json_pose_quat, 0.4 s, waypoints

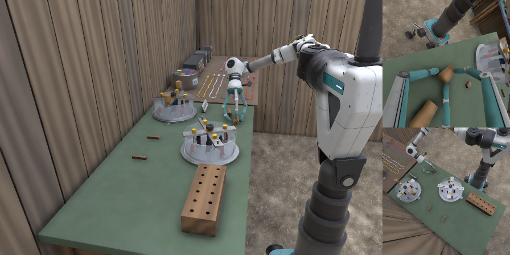R 240 -534 22, 6 68 -73, 89 29 34, 46, tips 0 -29 199, 25 14 200, -25 15 199. Base. Camera 489 738 625, -2 -89 -45, -100 3 -2
{"arm": {"position": [0.240, -0.534, 0.022], "rotation": [0.170, -0.499, -0.784, -0.327], "gripper": 0.046, "thumb": [0.000, -0.029, 0.199], "index": [0.025, 0.014, 0.200], "middle": [-0.025, 0.015, 0.199]}, "base": [0.000, 0.000, 0.000]}

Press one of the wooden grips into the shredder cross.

{"arm": {"gripper": 0.019, "thumb": [0.000, -0.020, 0.199], "index": [0.018, 0.010, 0.199], "middle": [-0.018, 0.010, 0.199]}}
